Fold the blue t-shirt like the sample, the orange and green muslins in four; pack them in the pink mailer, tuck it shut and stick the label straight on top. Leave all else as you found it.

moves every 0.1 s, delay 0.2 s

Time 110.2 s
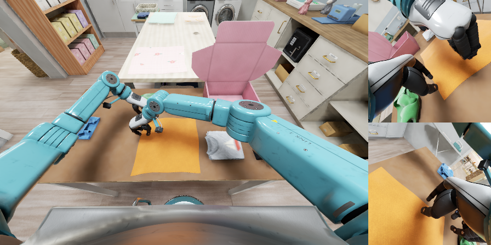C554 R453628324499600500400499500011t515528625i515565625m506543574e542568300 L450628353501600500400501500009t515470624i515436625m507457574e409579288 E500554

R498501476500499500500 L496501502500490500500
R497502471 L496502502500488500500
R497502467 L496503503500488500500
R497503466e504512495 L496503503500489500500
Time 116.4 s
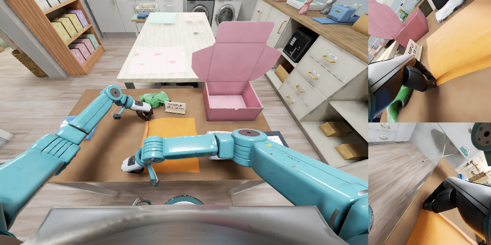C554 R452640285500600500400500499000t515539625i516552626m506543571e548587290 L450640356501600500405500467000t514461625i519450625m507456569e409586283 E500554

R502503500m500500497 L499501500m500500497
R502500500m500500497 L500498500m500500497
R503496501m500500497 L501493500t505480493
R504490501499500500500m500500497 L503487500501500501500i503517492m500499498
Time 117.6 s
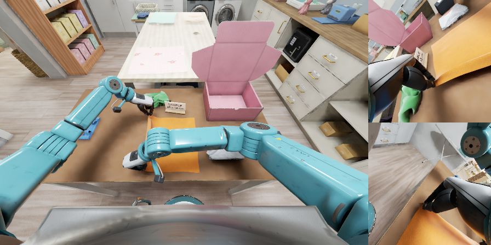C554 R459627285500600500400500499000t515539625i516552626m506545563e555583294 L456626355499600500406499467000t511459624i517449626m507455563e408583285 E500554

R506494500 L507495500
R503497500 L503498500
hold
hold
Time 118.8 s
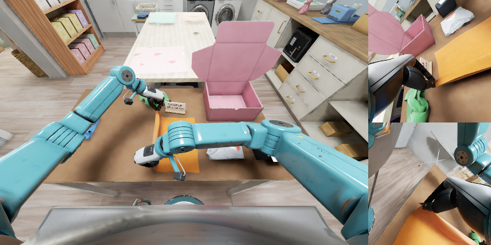C554 R472618285490599500401490499000t515539625i516552626m506545563e572582294 L470618356490599500406490467000t511459624i517449626m507455563e415580291 E500554

R524497500500500507500 L524497501500500507500
R524499501499500507500 L525499501500500507500
R525503501499500508500 L526503501500500508500
R526506501500500508500 L527506500500500508500
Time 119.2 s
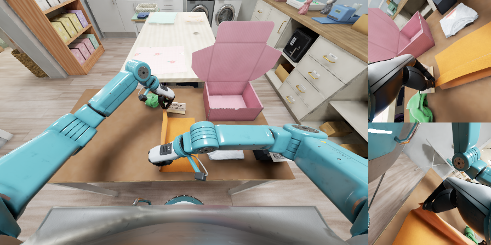C554 R483616286478598500402478500000t515539625i516552626m506545563e586582290 L481616356478598500408479468000t511459624i517449626m507455563e424577296 E500554

R527510500500499508500 L526509500500500508500
R526512500500499508500 L525511501500500508500
R524514501500500508500 L524512501500500508500
R522514501500500507500 L522514501500500507500
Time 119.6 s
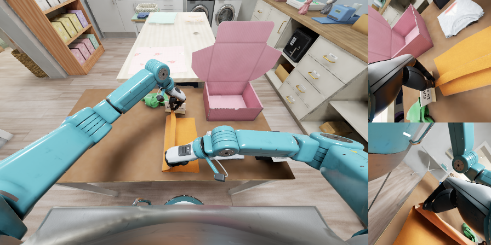C554 R492619286468595500405468499000t514539625i516552626m506545563e602581281 L490620356468595499410470468000t511459624i517449625m507455563e436575299 E500554

R519516500499500506500 L519515501501500506500
R517517500499500505500e515488495 L517516500501500505500
R515519501500500505500e511488498 L516519500500500505500e524493501
R514521501500500505500e507491499 L514521501500500505500e524490501
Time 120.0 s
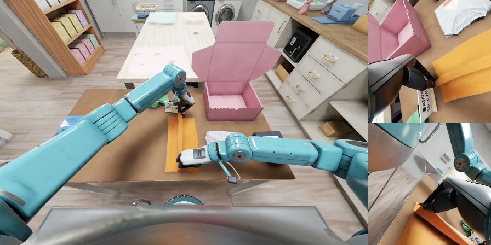C554 R500626286459591499409459499000t514539625i516552626m506545563e611577276 L498626357459591500414461467000t511459624i517449625m507455563e448573300 E500554

R511521501500500504500 L511520501500500504500e522491500
R509520501500500503500 L509520500500501503500e520494499
R506516500500500502500 L506515500501501502500e516497499
R504511500500500502500 L504511500501500501500e511498498
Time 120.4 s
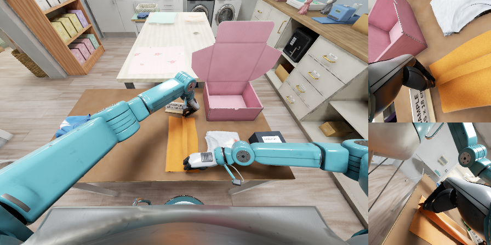C554 R505634287454589499411454500000t514539625i516552626m506545563e613577273 L503634357453588499416456468000t511459624i517449625m507455563e458569300 E500554

R502505500 Le505498500
hold
L500500501500500500500
hold
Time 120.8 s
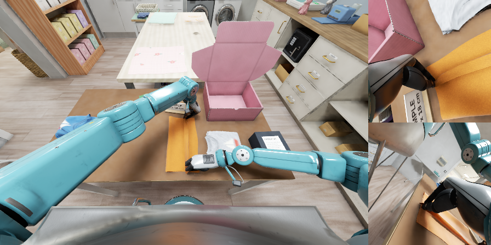C554 R506637287452588499412452500000t514539625i516552626m506545563e613580269 L504637357452588500417455468000t511459624i517449625m507455563e461568299 E500554

L500500500
hold
R499501500500500497500t502518493i503483493m500500501 L499500500500500498500t506483494i503516493
R498501500500500493500t502508496i501494497m500499505 L499500500499501494500t505494497i501505497m500501504
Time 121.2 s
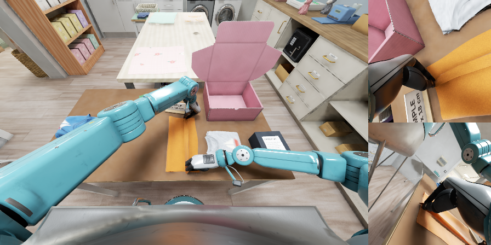C554 R506637287452588499412452500000t514539625i516552626m506545563e613580269 L504637357453588500417455468000t511459624i517449625m507455563e461568299 E500554

R497499500500499491500t501496499i499506500m500498510 L498500500499501491500t504505500i499493500m500500506e479504504
R498499499500499489500t500493499i497514501m500500508 L498500500500501489500t504509500i499489500m500502508
R498499499500500487500t501491500i498511499m500500506 L497500500500501487500t505510500i499488500e472505504
R498500501500501486500t500494500i499507499 L497500499499502486500t502507500i499492500m500500502
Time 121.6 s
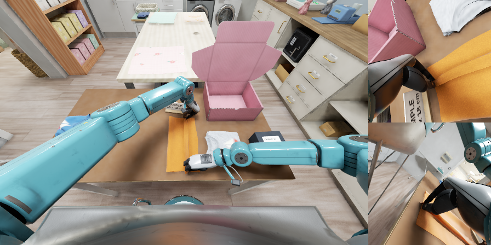C554 R505637286465594499406465498002t515535624i516560626m507544572e611573279 L504637357465594500411467469001t514465624i516442625m507457570e453570300 E500554

R497500502500500486500i500501499 L497500500499502486500t500503500i499497500m500500502
R497500501501500487500m500500501 L497500500499501486500i499500500m500500502
R497500501501500487500 L497500500499501487500t500499500i500501500m499500502
R498500500500500491500 L498500500500501491500t500499500i500499500m499499502
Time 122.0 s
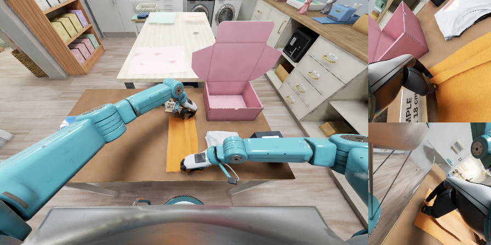C554 R505637287482598500402482499008t515531624i516563625m507544573e606577280 L503637357482598500406483471008t515470624i515437625m507457573e443574299 E500554

R499499500500500496500 Lt500495499i500503499m500499500
Lt501491498i501508498m500500498
Lt501488497i502512497m500500497
Lm500500497
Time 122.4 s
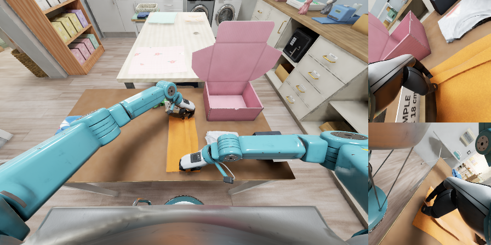C554 R505637287490600500400490499008t515531624i516563625m507544574e604577282 L503637357490600500404490472003t515465624i516439624m506457573e440575299 E500554

Lt500496499i500503499m500500497
Lt500499500i500501500m500500497
Lt500501501i500499501m500500497
Li500498501m500500497
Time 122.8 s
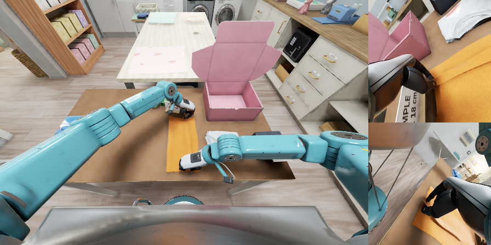C554 R505637287490600500400490499008t515531624i516563625m507544574e604577282 L503637357490599500405490472000t516460623i516445623m506457569e440575299 E500554

Lt500501501m500499498
hold
Lm500500502
Lt499501500i499499501
R500501500500500498500 L500500500500501498500m500501503
R500501500500500495500 L500501500500502496500m500500503
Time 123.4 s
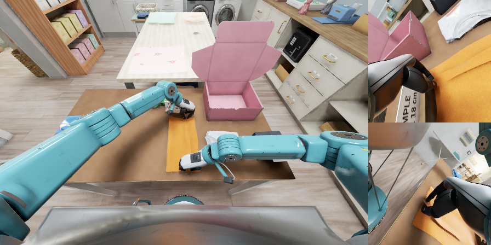C554 R505637287491600500400491499008t515531624i516563625m507544574e604577282 L503637357490600500404491472000t515462624i516442625m506456568e440575299 E500554

R500501500500500493500 L499502500500502494500
R500501500500500491500 L500502500500502492500m500500502
R502501500500500491500 L502502500500502490500
R504501500500500491500 L504502500500502490500m500500501
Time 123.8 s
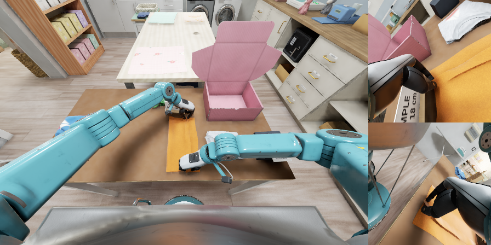C554 R505638287500600500400500499008t515531624i516563625m507544574e600578285 L504638357498600500403498475000t515463624i516442625m506456571e439577297 E500554

R508501500500500493500t500504499i500497499 L507501499500502491500m500500501
R511500500500500496500t501510498i501492498m500500497 L510500500500501492500
R515500500500500497500t501515496i502487496 L514500500500500494500
R517500500i502489496m500500497 L517500500500500494500
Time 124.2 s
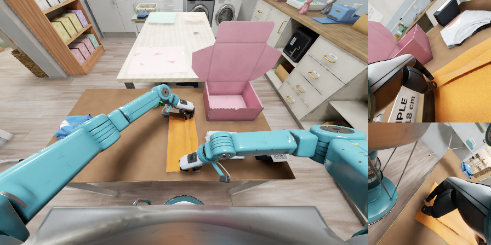C554 R510638287510600500400510499000t516536623i516558624m507544572e599576286 L508638357513599500403512477000t515463624i516442625m506457572e439580296 E500554

R518500500500500498500t501506498i501494498m500500497 L517499500500500493500t500505501i500497500m500500502
R518499500500500498500t500502500i500498500m500500497 L517499500500500493500t500506501i499496500
R518499501500500497500t500499500i500500501m500500497 L516499500500500493500
R517499501t499499501i499501501m500500497 L515499500500500494500
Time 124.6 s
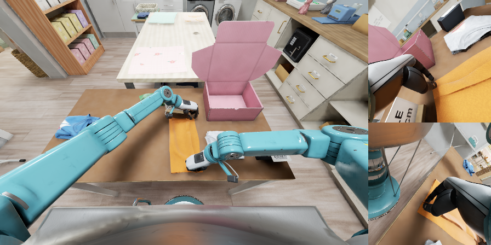C554 R517638287513599501401513499000t516540623i517555623m507544569e605574284 L515638357522597500405522477004t515467624i516440625m506456574e445581295 E500554

R511498501t500498501m500500497 L509498500500500496500
R505496502i500502501m500500499 L504496500i500499500
R501492505i500502501m500500501 L500493500501501501500
R500489507500500501500m500499503 L499490500501502502500
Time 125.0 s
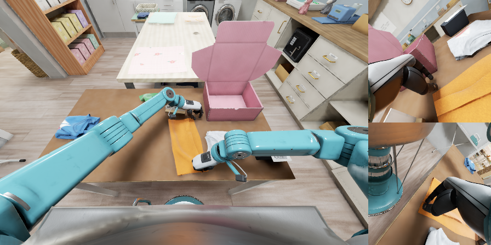C554 R521637287514599501401514499000t516538623i516557624m507544566e608571282 L519636357527596500406526478006t515468625i515438625m506456574e448581295 E500554

R500487508499500502500t500499500m500499503 L499488499501502503500
R500487508499500503500m500500503 L499488499501502504500
R500489508m500500503 L499490499500502504500
R500492506500500502500 L499493499500502503500
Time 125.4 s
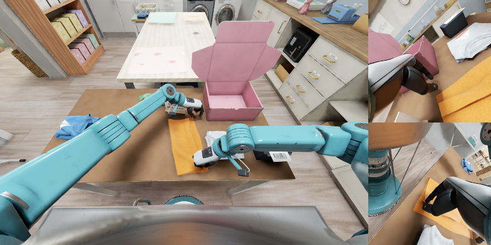C554 R521631291511599500401511499000t516537624i516558625m507544570e609568283 L518632357522598501404522481007t515468625i515438625m506456574e445579296 E500554

L499497500500501502500
Rt500495501i499505501m499500502 L499499500
hold
Ri499504500m500500502
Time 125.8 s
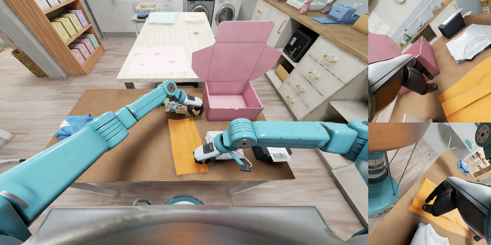C554 R521630292510600500400510499002t516535624i516560626m506543572e610567283 L518630356520598500404520482007t515468625i515438625m506456574e445578297 E500554

Rm500500502
Rm500500501
R499500501 L499500499e496497502
R496500502500499500500 L495500497500500501500e491499501
R492500505500498500500 L490500495500500502500
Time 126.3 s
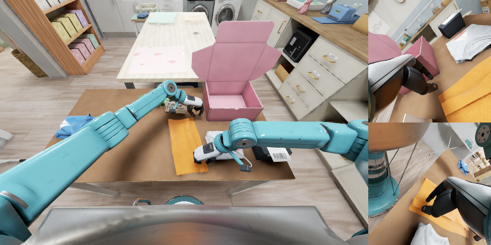C554 R521630292510600500400510499006t516532624i515562625m506543574e610567283 L518631356520598500404519482007t515468625i515438625m506456574e444578297 E500554

R489500507500497500500 L486501492500500503500
R487500508500497500500 L484500491500501503500
R485501509500497500500 L481500489500501503500
R485502510500497501500 L481501488500500503500
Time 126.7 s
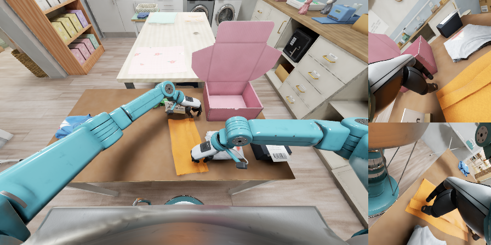C554 R518630294510600500401510495006t516532624i515562625m506544574e606568287 L513631354516599500403516482007t515468625i515438625m506456574e437579296 E500554

R486502509500496501500 L482502488500500503500
R488503508500496500500 L484501489
R489503507500497500500 L485501489499501502500
R491504506500497500500 L486503489499500502500
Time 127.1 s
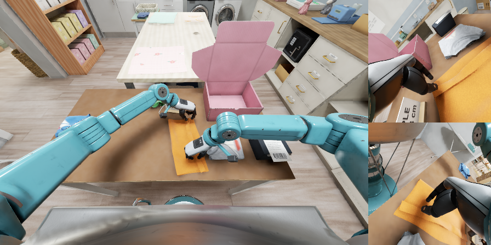C554 R512631298509600500401509490006t516532624i515562625m506544574e600569291 L505631349512599501402512483007t515468625i515438625m506456574e427581294 E500554

R492505506500497500500 L488504490500500502500
R494507505500497500500e492500505 L490507491
R496510504500498500500e493501503 L492510492
R497511503500498500500 L494512493499500501500
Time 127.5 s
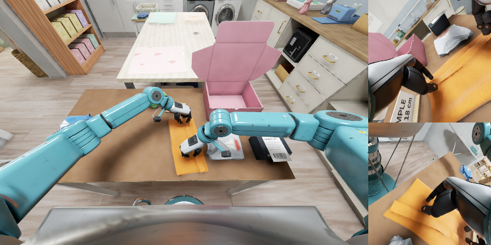C554 R508633301509600500402509485006t516532624i515562625m506544574e595569293 L499633344510600501402510483007t515468625i515438625m506456574e422582291 E500554

R498509501 L497510495
R499505501 L498507497
hold
hold
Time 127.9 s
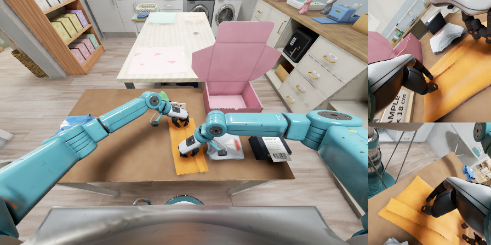C554 R507637302510600500402510483006t516532624i515562625m506544574e593571293 L497637342509600500402509483007t515468625i515438625m506456574e420584289 E500554

L500500500
hold
R500501500
R500502500 L500501500
R500503500 L500502500
R500503500
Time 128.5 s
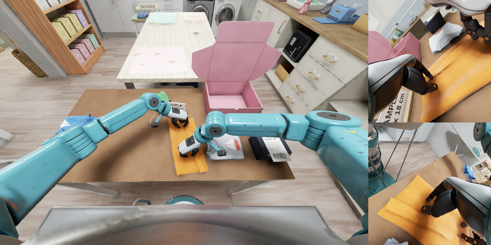C554 R507637302509600501402509484006t516532624i515562625m506544574e593571293 L497637342509600500402509483007t515468625i515438625m506456574e420584289 E500554

hold
R500501499 L500501500
R501502499
R501502500
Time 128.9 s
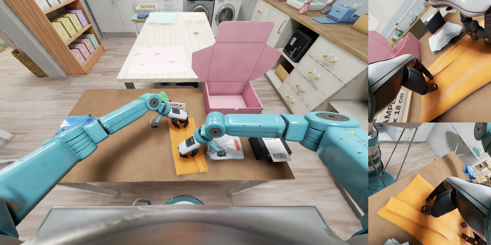C554 R507638302509600501402509483006t516532624i515562625m506544574e593572293 L497638342509600500402509483007t515468625i515438625m506456574e420584289 E500554

hold
R500501500 L500501500
R500502500
L501501500
